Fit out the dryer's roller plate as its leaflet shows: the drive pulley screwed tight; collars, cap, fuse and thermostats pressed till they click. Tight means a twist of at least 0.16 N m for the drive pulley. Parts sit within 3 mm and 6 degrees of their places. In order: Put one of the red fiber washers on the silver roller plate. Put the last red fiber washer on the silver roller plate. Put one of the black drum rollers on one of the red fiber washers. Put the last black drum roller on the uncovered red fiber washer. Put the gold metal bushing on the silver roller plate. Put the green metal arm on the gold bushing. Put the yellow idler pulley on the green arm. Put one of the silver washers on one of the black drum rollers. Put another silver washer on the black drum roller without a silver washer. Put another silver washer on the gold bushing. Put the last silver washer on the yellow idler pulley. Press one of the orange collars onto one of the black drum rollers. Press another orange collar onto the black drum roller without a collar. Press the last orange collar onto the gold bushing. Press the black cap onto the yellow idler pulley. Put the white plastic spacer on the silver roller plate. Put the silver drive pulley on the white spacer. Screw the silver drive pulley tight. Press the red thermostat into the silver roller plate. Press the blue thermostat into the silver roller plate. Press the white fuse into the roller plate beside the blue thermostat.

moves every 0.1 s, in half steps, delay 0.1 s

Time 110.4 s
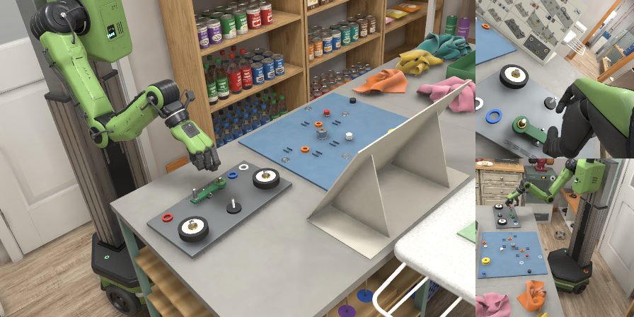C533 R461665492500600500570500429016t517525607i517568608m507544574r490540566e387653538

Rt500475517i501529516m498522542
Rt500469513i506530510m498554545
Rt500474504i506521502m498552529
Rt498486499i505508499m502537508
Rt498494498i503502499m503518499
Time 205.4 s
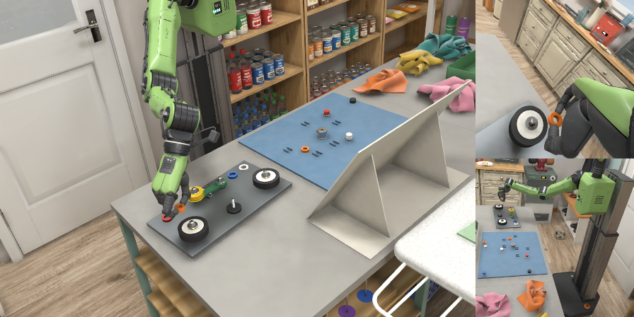C533 R449668454500600500459500409010t517529607i518564608m507545563r490543555e431628546

R528512491500488500500
R517518493500490500500
R508526497500494500500
R502532499500496500500
R503532501500496500500
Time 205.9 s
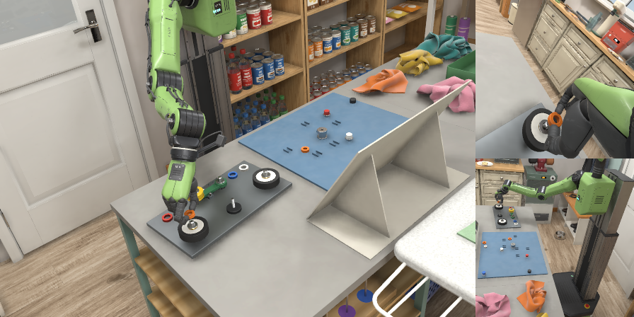C533 R453672452500600500467500406010t517529607i518564608m507545563r490543555e434628545

R500526500
R500518500
R500510500500498500500t501502499
hold
hold
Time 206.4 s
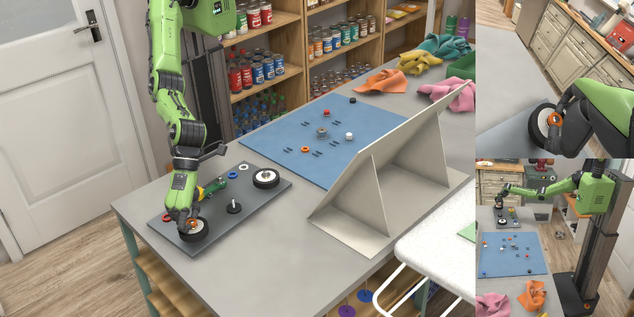C533 R453678452500600500469500405011t517529607i518564608m507545563r490543555e435628546

hold
hold
R501502502t500506497i501491496m500500501r500500501
R499504503t500510496i502487494
R499506503t500510495
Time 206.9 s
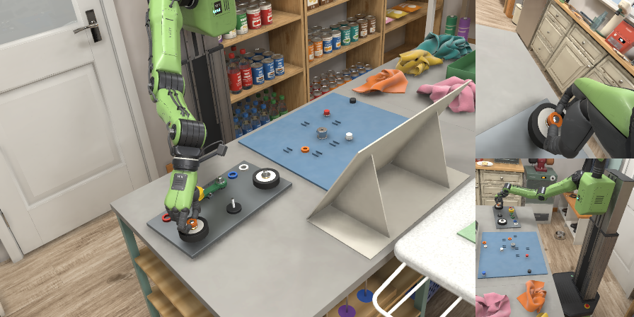C533 R453678452500600500469500405011t518529607i518564607m507545563r490543556e435629546

R498508501t501512495i503486493
R498510501m500500499
R500512500t500512495r500500499
R501514502
hold
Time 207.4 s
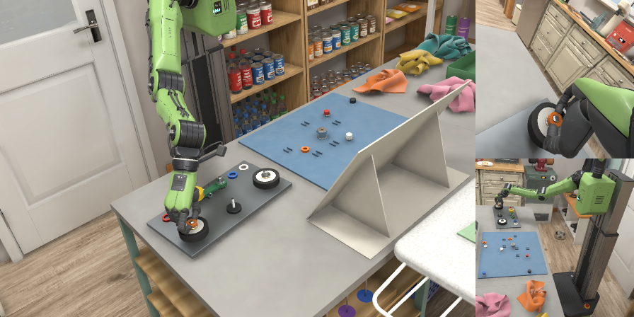C533 R453679452500600500469500405010t519529607i519563607m507545563r490543556e435628546

R501510502
R501504502
R501500502
R503496501
R503496501500500500500
